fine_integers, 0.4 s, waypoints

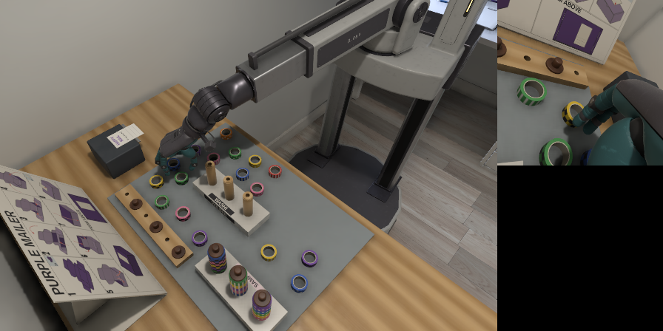R 734 -236 60, 0 0 -100, 73 -68 0, 52, tips 15 14 122, 23 81 123, 6 81 123, -9 31 78, -18 32 70. Base. Camera 1087 303 805, -49 -41 -77, -62 78 -1
73373,-23573,6039,-28749,-12583,2,5211,1458,1409,12233,2346,8099,12289,638,8141,12273,-909,3149,7842,-1842,3204,7025,0,0,0

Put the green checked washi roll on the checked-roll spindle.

73379,-23331,3109,-28717,-12717,127,3267,1467,2547,12235,2346,7105,12294,636,7117,12275,-915,3108,7698,-1756,3238,7041,-12,7,0
